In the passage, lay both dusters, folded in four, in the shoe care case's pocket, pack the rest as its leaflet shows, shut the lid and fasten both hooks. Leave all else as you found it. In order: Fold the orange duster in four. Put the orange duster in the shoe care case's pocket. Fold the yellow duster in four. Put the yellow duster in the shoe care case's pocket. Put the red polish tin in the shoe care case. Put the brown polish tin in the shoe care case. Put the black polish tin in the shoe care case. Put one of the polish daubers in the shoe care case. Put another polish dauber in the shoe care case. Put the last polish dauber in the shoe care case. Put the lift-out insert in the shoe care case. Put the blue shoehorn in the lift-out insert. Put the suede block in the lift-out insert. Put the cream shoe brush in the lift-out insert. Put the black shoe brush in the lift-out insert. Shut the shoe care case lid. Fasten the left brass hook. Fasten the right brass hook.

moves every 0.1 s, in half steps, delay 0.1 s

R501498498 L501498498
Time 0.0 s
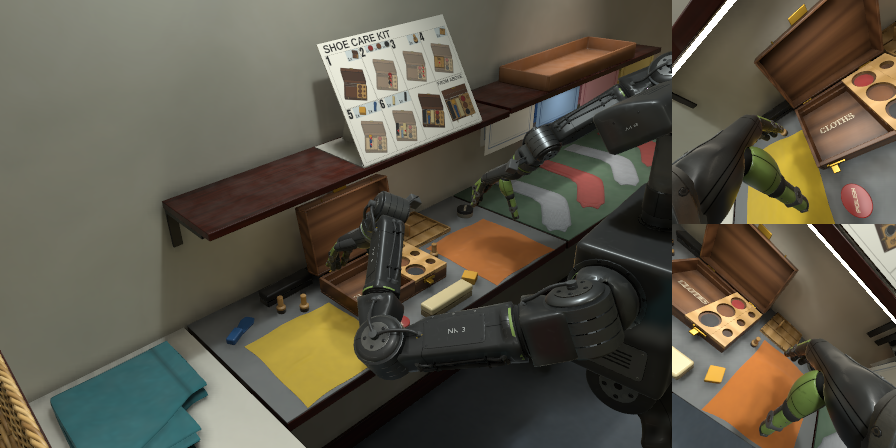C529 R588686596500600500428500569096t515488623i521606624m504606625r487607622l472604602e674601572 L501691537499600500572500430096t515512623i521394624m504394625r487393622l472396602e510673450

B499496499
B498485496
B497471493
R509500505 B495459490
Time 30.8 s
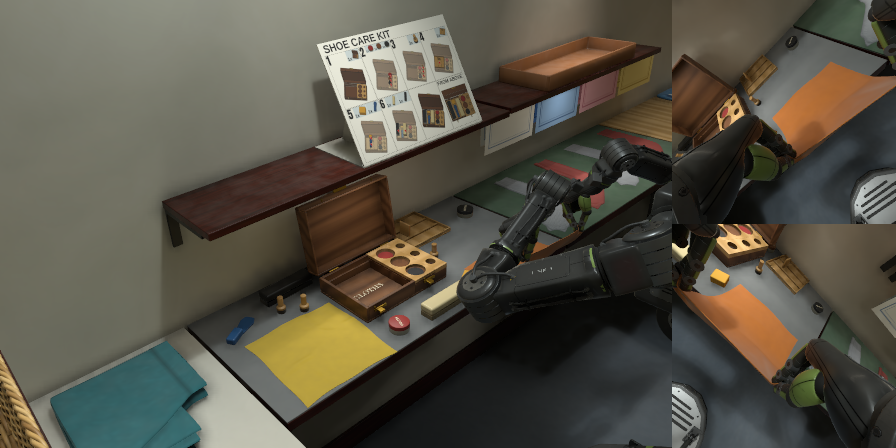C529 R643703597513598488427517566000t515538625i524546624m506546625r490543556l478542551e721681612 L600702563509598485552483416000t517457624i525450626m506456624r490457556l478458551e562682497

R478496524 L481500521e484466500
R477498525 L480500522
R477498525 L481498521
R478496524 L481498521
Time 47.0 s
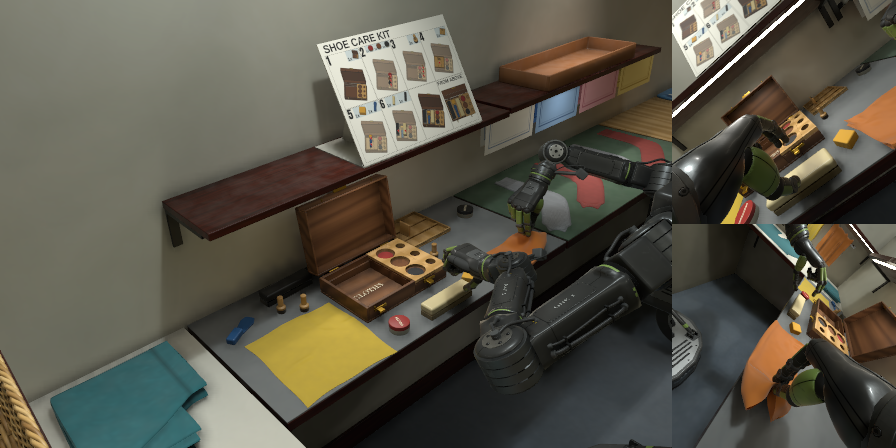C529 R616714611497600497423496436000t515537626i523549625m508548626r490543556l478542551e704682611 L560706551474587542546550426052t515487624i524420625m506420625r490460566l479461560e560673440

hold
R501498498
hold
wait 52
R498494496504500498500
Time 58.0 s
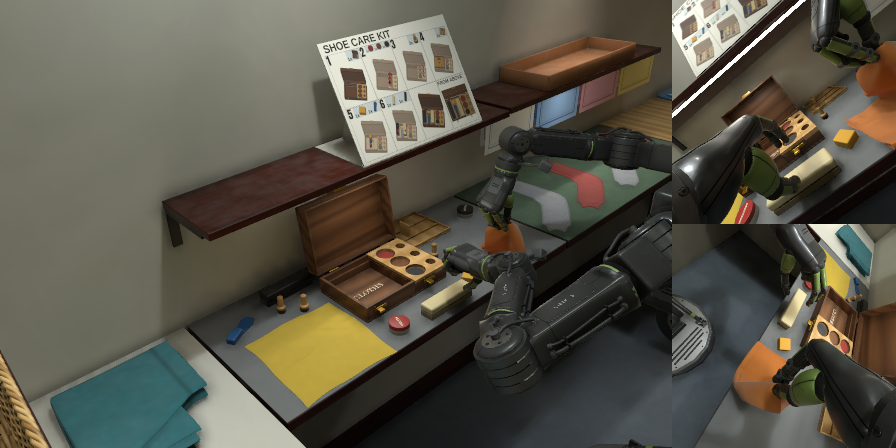C529 R595697593524596518421529446000t515537626i523549625m508548626r490543556l478542551e672657609 L560706551474587542546550426052t515487624i524420625m506420625r490460566l479461560e560673440

R506458502483512522500
R504460501485514522500
R502462497489518520500
R501464496492524517500e528496512
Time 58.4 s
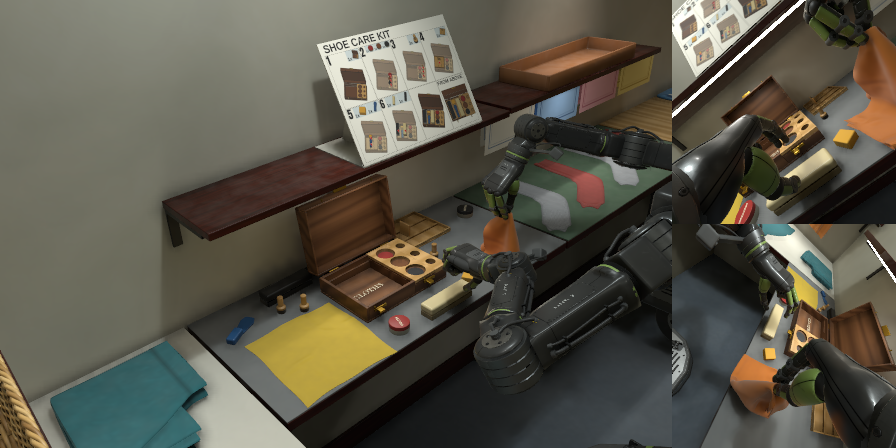C529 R594688593508600505413510453000t515537626i523549625m508548626r490543556l478542551e680659613 L560706551474587542546550426052t515487624i524420625m506420625r490460566l479461560e560673440

R499464494493526515500
R499464492496528515500
R499466492496528515500
R498466493496528515500
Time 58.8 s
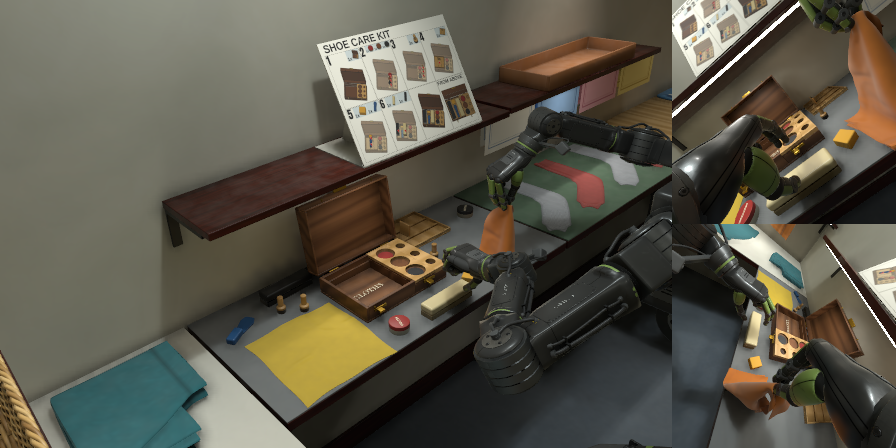C529 R593681592497600501404497471000t515537626i523549625m508548626r490543556l478542551e686658615 L560706551474587542546550426052t515487624i524420625m506420625r490460566l479461560e560673440

R498466493496528515500
R498466493497528513500
R499468494496528512500
R499472494497528510500
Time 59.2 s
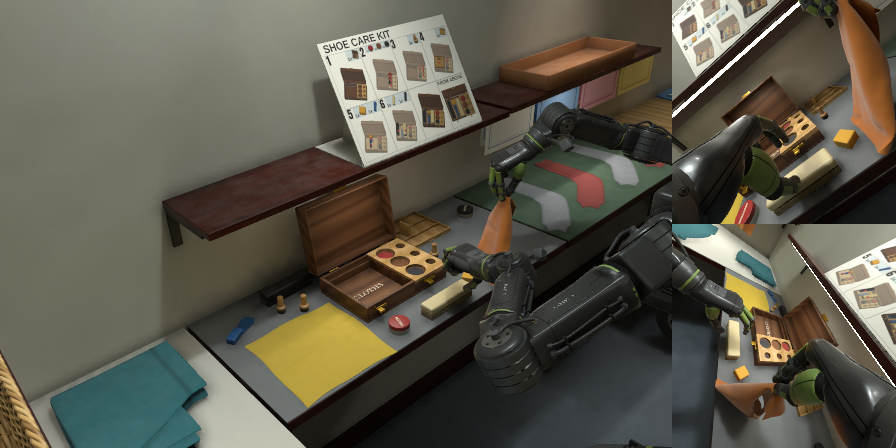C529 R592674590487599500401487493000t515537626i523549625m508548626r490543556l478542551e688657616 L560706551474587542546550426052t515487624i524420625m506420625r490460566l479461560e560673440

R499476494501530508500
R501478496501530506500
R501480496502530504500
R500482497503532502500
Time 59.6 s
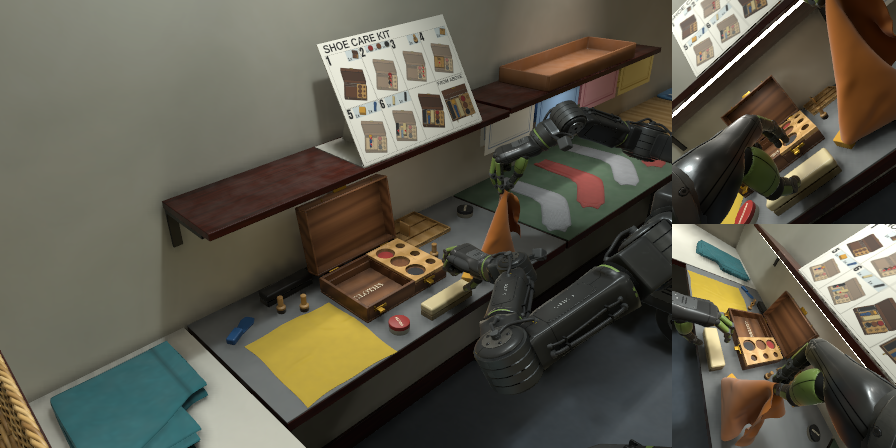C529 R591669590481598503403481515000t515537626i523549625m508548626r490543556l478542551e687655616 L560706551474587542546550426052t515487624i524420625m506420625r490460566l479461560e560673440

R500480497500532503500
R500480497500532503500
R500482497503530502500
R500482497503530502500
